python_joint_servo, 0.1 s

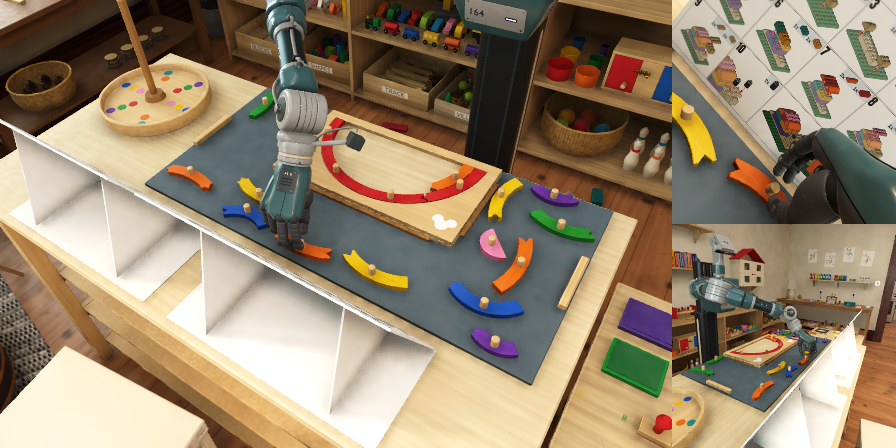R joints 95 27 -111 72 75 -42 42, 708 -69 50, -1 0 -100, 97 26 -1, 21, tips 15 29 124, 24 65 126, 7 65 125, -10 40 66, -21 39 59. Torso joints 580. Base. Camera 1186 395 780, -54 -42 -73, -57 82 -6
arm.servo_j([1.651, 0.473, -1.943, 1.264, 1.312, -0.739, 0.735])
arm.gripper.move(0.021)
arm.move_thumb(0.015, 0.029, 0.124)
arm.move_index(0.024, 0.065, 0.126)
arm.move_middle(0.007, 0.065, 0.125)
arm.move_ring(-0.010, 0.040, 0.066)
arm.move_little(-0.021, 0.039, 0.059)
torso.move(0.580)
base.move(0.000, 0.000, 0.000)

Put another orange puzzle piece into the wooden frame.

arm.servo_j([1.630, 0.469, -1.945, 1.254, 1.295, -0.724, 0.742])
arm.gripper.move(0.019)
arm.move_thumb(0.015, 0.031, 0.124)
arm.move_index(0.024, 0.062, 0.126)
arm.move_middle(0.007, 0.062, 0.125)
arm.move_little(-0.022, 0.039, 0.059)
